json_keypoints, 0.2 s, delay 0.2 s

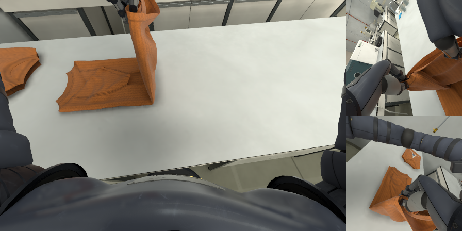R 435 119 296, 0 -1 -100, 1 100 -1, 0, tips 15 38 125, 22 51 126, 3 50 125, -12 46 122, -28 48 109. L 618 148 295, 25 9 -97, -39 92 -2, 0, tips 13 -42 124, 21 -51 126, 5 -51 126, -13 -47 122, -28 -49 109. Base. Head 3 62. Camera 114 4 444, 47 3 -88, 5 -100 0
{"right": {"points": [434.3, 119.9, 415.6, 434.5, 108.6, 295.7, 434.7, 128.6, 295.5], "thumb": [14.7, 37.8, 125.1], "index": [21.9, 51.0, 125.9], "middle": [3.3, 49.7, 124.6], "ring": [-12.4, 46.5, 122.0], "little": [-27.6, 48.5, 109.1]}, "left": {"points": [588.1, 137.8, 411.2, 613.9, 157.3, 295.2, 621.7, 138.9, 295.6], "thumb": [13.1, -41.9, 124.4], "index": [21.2, -50.6, 125.7], "middle": [4.7, -51.3, 125.7], "ring": [-12.8, -46.9, 121.9], "little": [-28.0, -49.0, 109.1]}, "base": [0.0, 0.0, 0.000], "head": [0.054, 1.082]}

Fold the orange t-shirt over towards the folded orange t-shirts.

{"right": {"points": [434.7, 117.8, 415.5, 434.9, 106.5, 295.7, 435.2, 126.5, 295.4], "thumb": [20.3, 76.9, 104.4], "index": [19.1, 28.9, 115.3], "middle": [4.8, 40.4, 119.5], "ring": [-12.4, 46.4, 122.0], "little": [-27.5, 48.4, 109.1]}, "left": {"points": [588.7, 135.8, 410.8, 614.5, 155.3, 294.8, 622.3, 136.9, 295.1], "thumb": [20.2, -78.9, 103.6], "index": [18.8, -28.7, 115.8], "middle": [4.9, -40.9, 119.6], "ring": [-12.7, -46.8, 121.8], "little": [-27.7, -49.6, 109.5]}, "base": [0.0, 0.0, 0.001], "head": [0.057, 1.079]}
